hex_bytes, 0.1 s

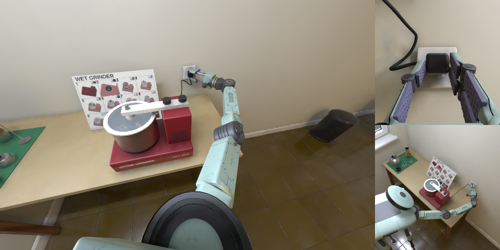R 38 378 804, -81 -1 58, 1 -100 0, 39. Base. Head 8 47. Camera 1348, 0 73 68, 100 0 0

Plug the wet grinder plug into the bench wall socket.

7EE8008168077F4803C55800800800800800
